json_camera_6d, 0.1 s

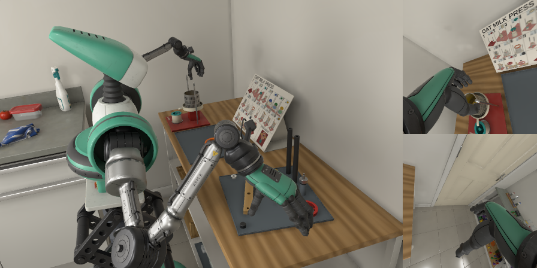R 166 179 712, 8 89 44, 91 12 -39, 96, tips 15 -12 123, 21 106 124, 4 106 125, -13 107 122, -28 104 102. L -27 -317 1797, 8 89 45, -75 35 -55, 54, tips 15 -11 125, 21 -79 125, 4 -80 125, -13 -83 122, -28 -88 109. Base. Camera 816, -8 -89 -44
{"right": {"position": [0.166, 0.179, 0.712], "rotation": [0.400, -0.434, 0.807, 0.913, 0.115, -0.390], "gripper": 0.096, "thumb": [0.015, -0.012, 0.123], "index": [0.021, 0.106, 0.124], "middle": [0.004, 0.106, 0.125], "ring": [-0.013, 0.107, 0.122], "little": [-0.028, 0.104, 0.102]}, "left": {"position": [-0.027, -0.317, 1.797], "rotation": [0.653, 0.296, -0.697, -0.753, 0.354, -0.554], "gripper": 0.054, "thumb": [0.015, -0.011, 0.125], "index": [0.021, -0.079, 0.125], "middle": [0.004, -0.080, 0.125], "ring": [-0.013, -0.083, 0.122], "little": [-0.028, -0.088, 0.109]}, "base": [0.000, 0.000, 0.000]}

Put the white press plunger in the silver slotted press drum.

{"right": {"position": [0.166, 0.179, 0.713], "rotation": [0.400, -0.434, 0.807, 0.913, 0.115, -0.390], "gripper": 0.096, "thumb": [0.015, -0.012, 0.123], "index": [0.021, 0.106, 0.124], "middle": [0.004, 0.106, 0.125], "ring": [-0.013, 0.107, 0.122], "little": [-0.028, 0.104, 0.102]}, "left": {"position": [0.005, -0.282, 1.765], "rotation": [0.659, 0.290, -0.694, -0.748, 0.350, -0.564], "gripper": 0.042, "thumb": [0.015, -0.019, 0.124], "index": [0.021, -0.075, 0.125], "middle": [0.004, -0.075, 0.125], "ring": [-0.013, -0.078, 0.122], "little": [-0.028, -0.077, 0.109]}, "base": [0.000, 0.000, 0.000]}
